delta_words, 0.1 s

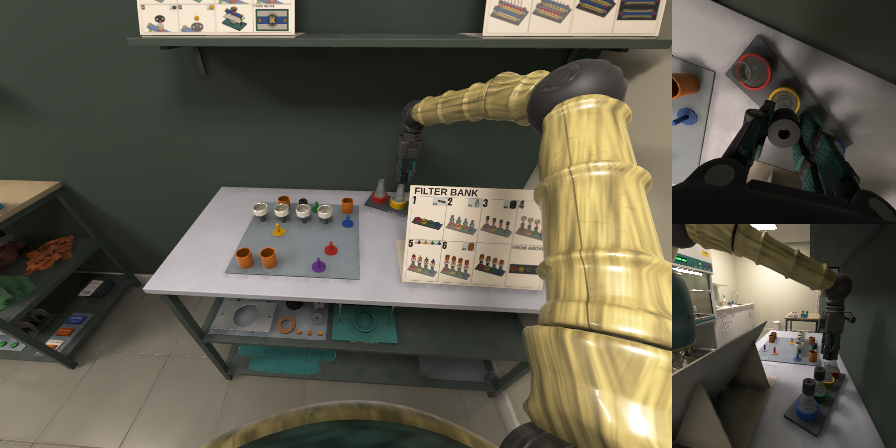R 267 486 874, 0 100 -1, 100 0 2, 34. Base. Head -13 40. Camera 645, 0 65 76, 100 0 0

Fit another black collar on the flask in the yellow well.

R down 5 near 1 tipaway 0 close 8 B500500500
